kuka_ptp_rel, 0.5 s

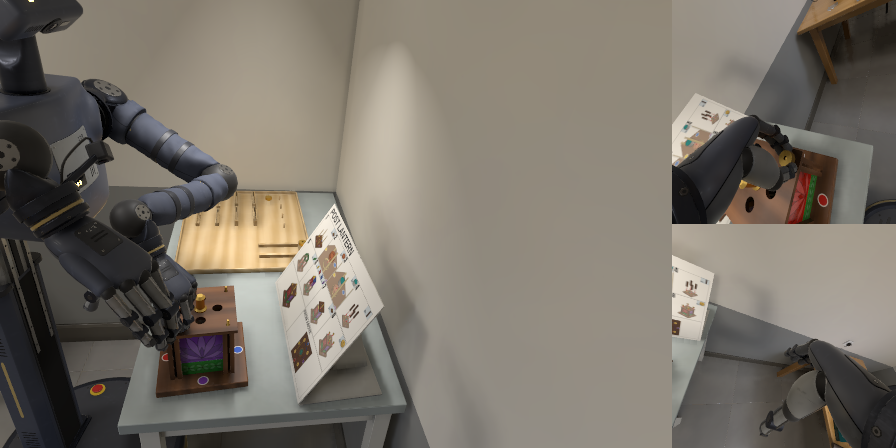R joints 94 95 -63 126 82 -90 45, 399 -421 418, 0 0 -100, 97 -26 0, 96, tips 15 -12 123, 21 106 124, 4 106 125, -13 107 122, -28 104 102. L joints 63 -4 -90 110 29 -93 75, 347 -178 171, 0 0 -100, -85 53 0, 17, tips 17 -32 124, 23 -63 125, 6 -65 125, -10 -40 64, -21 -39 57. Torso joints 766. Base. Camera 614 -836 817, 5 87 -50, 99 1 11

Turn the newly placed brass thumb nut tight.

R: PTP_REL {A1 0.08, A2 0.08, A3 0.09, A4 -0.09, A5 0.14, A6 -0.06, A7 -0.16}
L: PTP_REL {A1 9.79, A2 8.23, A3 -2.31, A4 -6.61, A5 35.90, A6 35.12, A7 -60.25}
L: GRIP(1.4)
L: SET_thumb({thumb_x -1.2, thumb_y -1.0, thumb_z -0.7})
L: SET_index({index_x -0.1, index_y 1.8, index_z -0.6})
L: SET_middle({middle_x 0.0, middle_y 1.3, middle_z -0.3})
L: SET_ring({ring_x 0.1, ring_y 0.3, ring_z -4.3})
L: SET_little({little_x 0.2, little_y -0.9, little_z -3.9})
SET_torso({t1 -0.9})
